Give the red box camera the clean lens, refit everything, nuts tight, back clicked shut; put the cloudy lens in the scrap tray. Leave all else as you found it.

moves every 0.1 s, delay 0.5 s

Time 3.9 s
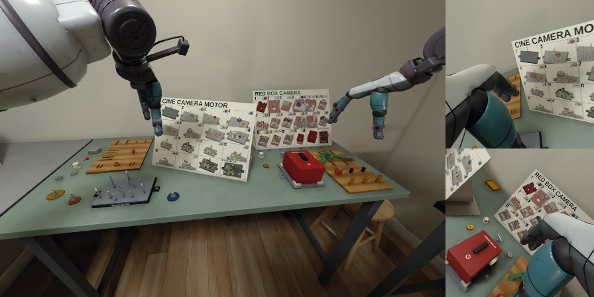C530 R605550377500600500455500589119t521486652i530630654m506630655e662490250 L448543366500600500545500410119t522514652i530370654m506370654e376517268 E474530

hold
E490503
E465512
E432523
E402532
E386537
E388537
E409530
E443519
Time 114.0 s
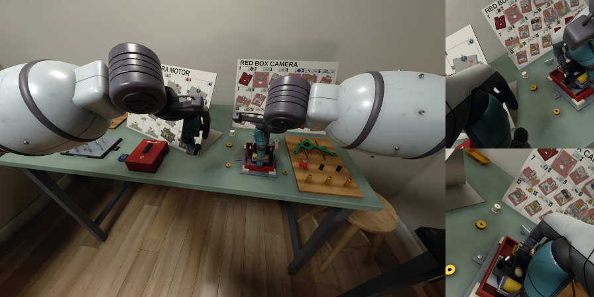C539 R530589360500600501515499599056t521506654i522610655m509554581e633533287 L483575348510599501474504404021t524471634i525413635m509446593e359551301 E509539

R525480497e517492481 Le500497500
R539487494e527498470 L506501501
R547493492e530502464 L517501503500499501500
R549499493e529504462 L529503506500498502500
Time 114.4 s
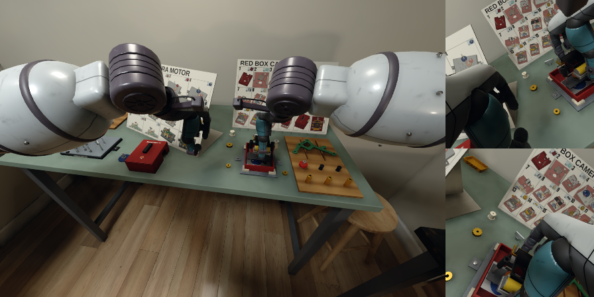C539 R530580360500600502515498599056t522506654i522610655m509555579e633529286 L483575348510599501474504404021t524471634i525413635m509446593e359551301 E509539

R549500494e528503460 L539504509501497503500
R549499493 L544504511501496503500
R549499492 L547505510501496503500
R548498492 L548504510501496503500e556500533
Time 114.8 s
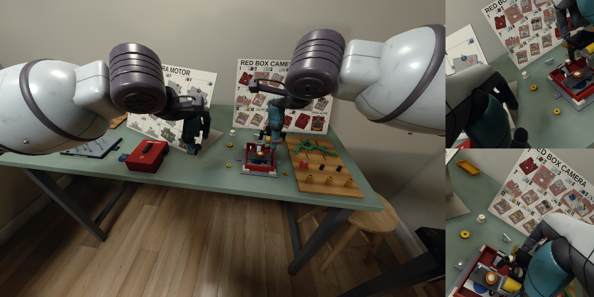C539 R540571358500600502515498599056t522506654i522610655m509555579e640525279 L483575348511599501474504404021t524471634i525413635m509446593e360551302 E509539

R547498493e519503461 L548505511501496504500e556497530
R540498494 L545508510502496503500e552499524
R530498495 L540515508502497502500e545503517
R518499497 L529520506501498501500
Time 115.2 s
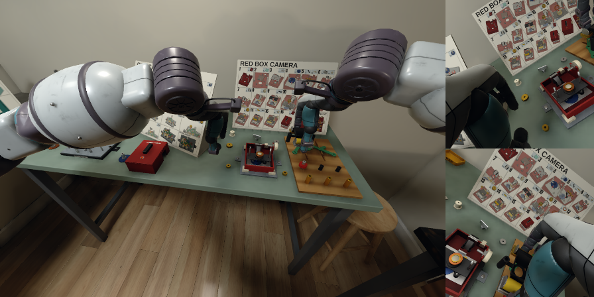C539 R561571355501600501515498599056t522506654i522610655m509555579e652528262 L498577352507600502478503403021t524471634i525413635m509446593e377553315 E509539

L516521503
L506516500
R499500500 L501507500
R500500500
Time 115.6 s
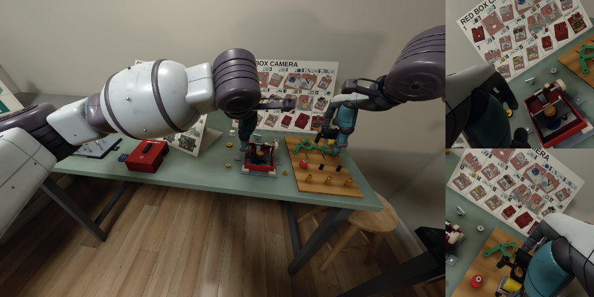C539 R581570352500600501515498599056t522506654i522610655m509555579e660529245 L519579356502600503484503401021t524471634i525413635m509446593e400552328 E509539

hold
hold
L503506504
L507512507
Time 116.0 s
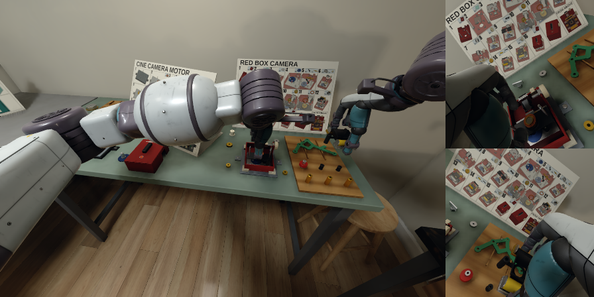C539 R586570351500600501515499599056t522506654i522610655m509555579e661530241 L527587358501600503485504401021t524471634i525413635m509446593e409556330 E509539

L507513506
L504510503
L501508501
L500507500
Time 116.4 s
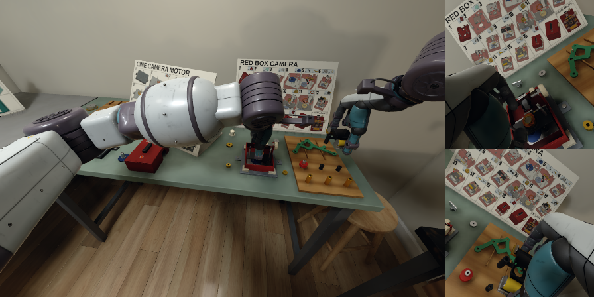C539 R586570351501600501515498599056t522506654i522610655m509555579e661530241 L527587358501600504485504401021t524471634i525413635m509446593e409556330 E509539

L500505500
hold
hold
hold
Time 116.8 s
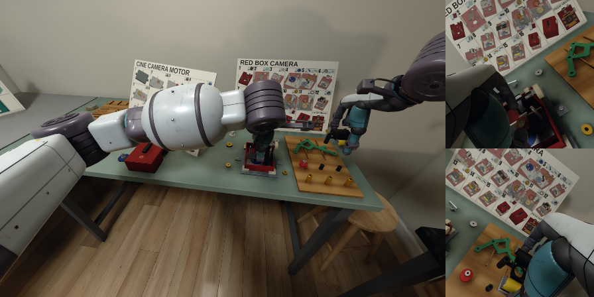C539 R586570351501600501515499599056t522506654i522610655m509555579e661530241 L530592360501600504485504401021t524471634i525413635m509446593e411559330 E509539

Lt500496499i500503500
Lt500493499i501507500
Lt500490500i501510501
Lt500491500i501510500
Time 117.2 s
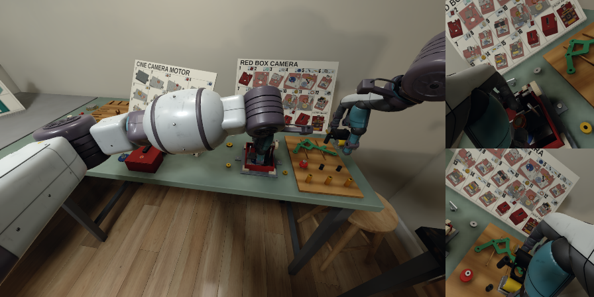C539 R586570351501600501515499599056t522506654i522610655m509555579e661530241 L530594360501600504485504401021t524471634i525413635m509446593e411560330 E509539

Lt500493500i501505500
Lt500506499i500501499
Lt500504499i500503498m500500498
Li500503498m500501496
Lt500499499i500504499
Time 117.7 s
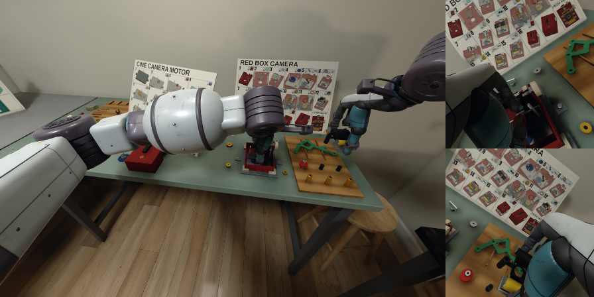C539 R586570351501600501515499599056t522506654i522610655m509555579e661530241 L530594360501600504485504401012t524465633i526420635m509446593e411560330 E509539

Lt500498499i500503499m500500496
Lt500497499m500500496
Lm500500496
Lt500499500i500502500m500500496
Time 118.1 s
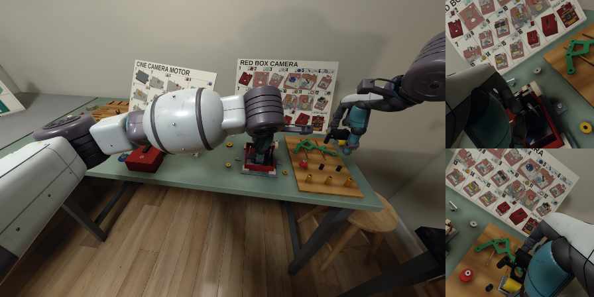C539 R586570351501600501515498599056t522506654i522610655m509555579e661530241 L530594360501600504485504401010t524465633i526424635m509446593e411560330 E509539

L500497500m500499498
L500492500e501492501
L499483500e501487502
L499475500e502485503
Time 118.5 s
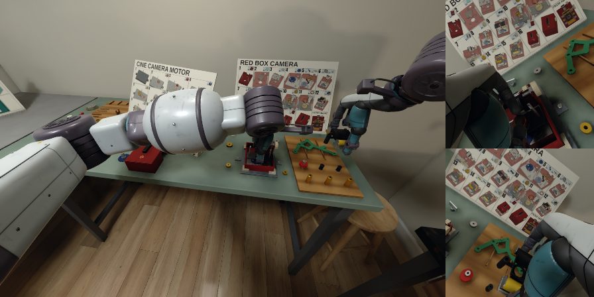C539 R586570351501600501515498599056t522506654i522610655m509555579e661530241 L530594360501600504485504401009t524465633i527425635m509446587e411560330 E509539

L489475498
L473481495
L459490493
L452498493e453498482
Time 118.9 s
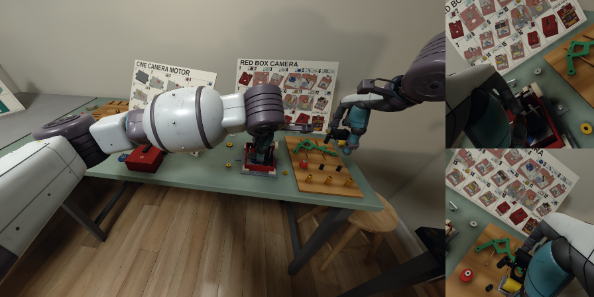C539 R586570351501600501515499599056t522506654i522610655m509555579e661530241 L530593360501600504485504401009t524465633i526425636m509446584e411559330 E509539

L450503493e450498478
L450504492t500498499i501505498m500500501e451499475
L454510493i501504498
L459520494
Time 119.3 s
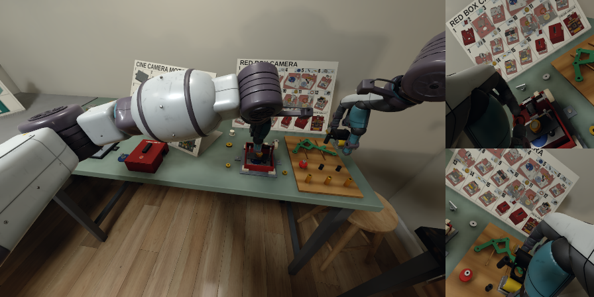C539 R586570351500600501515499599056t522506654i522610655m509555579e661530241 L524583359501600504485504401009t524465633i526425636m509445584e406554330 E509539

L470531496
L486539498e484515485
L497537500500500501500e495514493
L500527501e498511496
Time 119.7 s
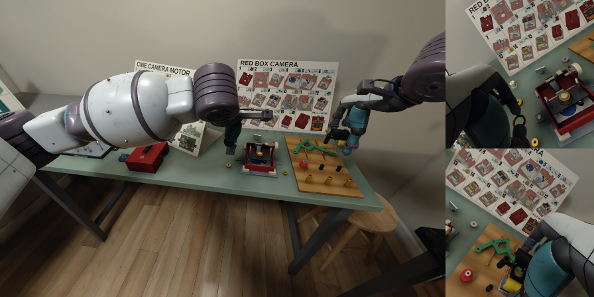C539 R586570352500600501515498599056t522506654i522610655m509555579e662530241 L503583356501600504485504401009t524465634i526425636m509445584e385554320 E509539

L500518500
L500512499
L500507500
hold
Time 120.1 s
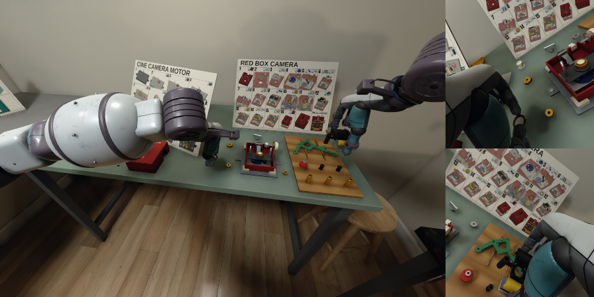C539 R586570352501600502515498599056t522506654i522610655m509555579e662530241 L491596354501600504485504401009t524465634i527425636m509445585e372559311 E509539

hold
Lt500499499i501503499
Li500501500
Lt500501500i500499500
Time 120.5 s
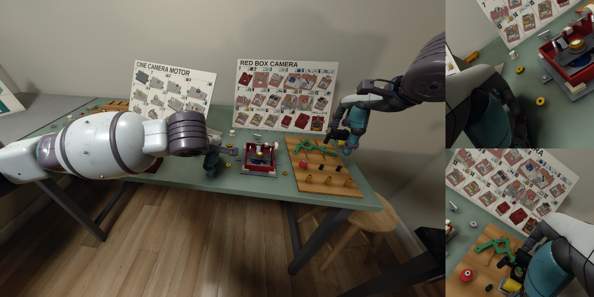C539 R586570352501600501515498599056t522506654i522610655m509555579e661530241 L490605354501600504485504401009t524465634i527425636m509445585e372563309 E509539

hold
Lt500502500
Li500498500
Lt500504500i499496500
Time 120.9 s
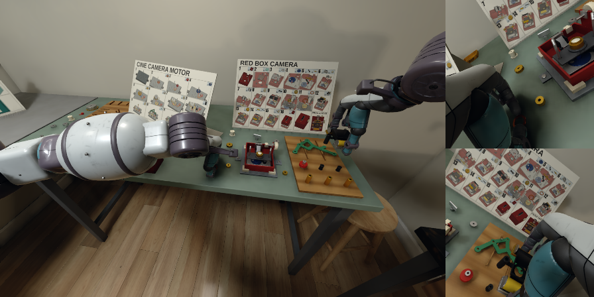C539 R586570352501600501515498599056t522506654i522610655m509555579e661530241 L490605354501600504485504401009t524465634i527425636m509445585e371564309 E509539

Lt500508500i499491499m500500502
Lt500508500m500500505
Lt500507500i499494500m500500506
L500499500m500500505
L500490500m500500503
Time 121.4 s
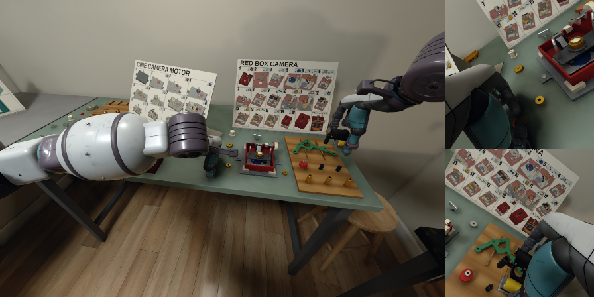C539 R586570352501600501515499599056t522506654i522610655m509555579e661530241 L490605354501600504485504401011t524466633i527423636m509445585e371564309 E509539

L500479500t500498500
L500467499t500495500m500500501e503482506
L503459500t500495500e505479509
L515461502t500496500e517484516
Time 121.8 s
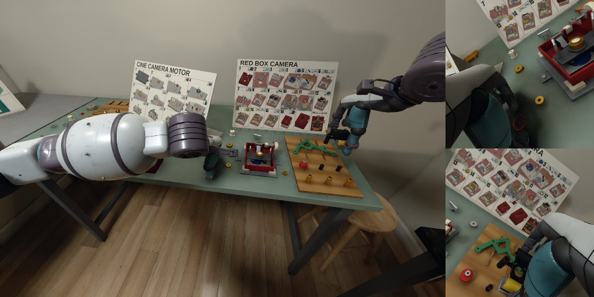C539 R586570352501600501515498599056t522506654i522610655m509555579e661530241 L490605354501600504485504401024t524475633i526415635m509446590e371564309 E509539

L529469503e531487524
L541482505e542492528
L547491506e548497528
L549496505e549499525
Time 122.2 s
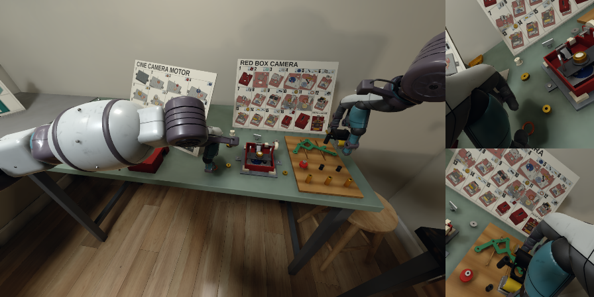C539 R586570351501600501515499599056t522506654i522610655m509555579e662530241 L490595354501600504485504401022t524473633i525414635m509446592e372559310 E509539

L548497505e549498522
R500499500500500501500 L545501505e544500517
L538507504e537504512
L521514503e519508505
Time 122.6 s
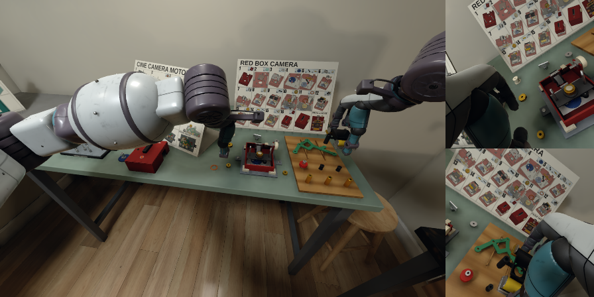C539 R586570352501600501515499599056t522506654i522610655m509555579e661530241 L504583356501600504485504401020t524470633i525414635m509446593e384554320 E509539

L505518501e502511499
L498512500e496507498
L498504500
R500500499
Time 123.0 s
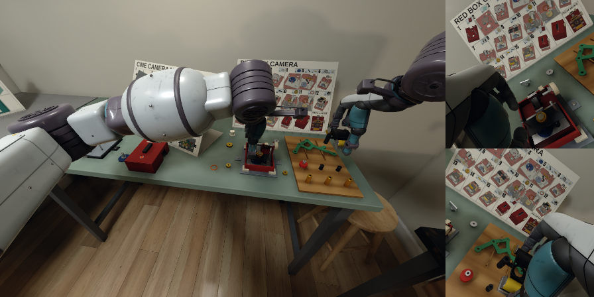C539 R586570352500600501516499599056t522506654i522610655m509555579e661530241 L524583358500600504485503401019t524470633i525414635m509446593e405553329 E509539

hold
L501501500
L503506503
L507512506
